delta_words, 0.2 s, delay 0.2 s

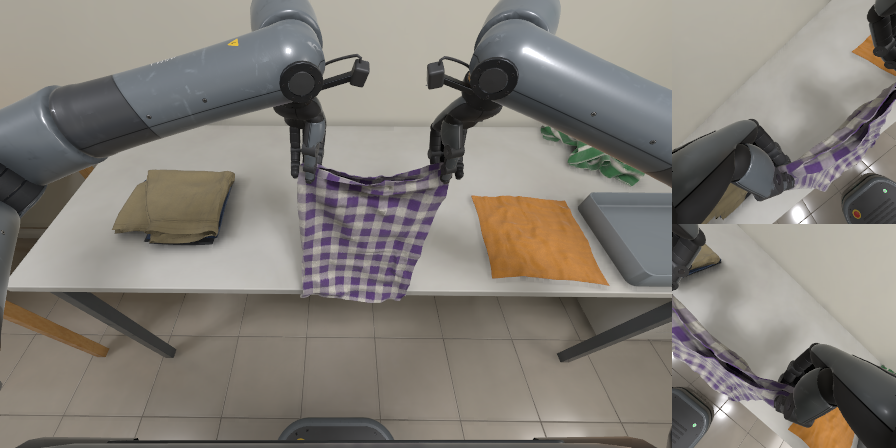R 187 343 381, 3 90 -44, -6 44 90, 0, tips 17 40 122, 24 56 124, 6 55 123, -13 51 121. L -42 342 384, -4 90 -44, -6 -44 -89, 0, tips 15 -37 124, 24 -50 125, 6 -51 126, -13 -48 121. Base. Head 0 52. Camera 1463, 0 78 62, 100 0 0

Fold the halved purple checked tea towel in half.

R away 2 tipaway 0t501511496i499493497m500499499r500500500 L away 2 tipaway 0t503481493i499512495m500507496r499499500 B500500500 E499500
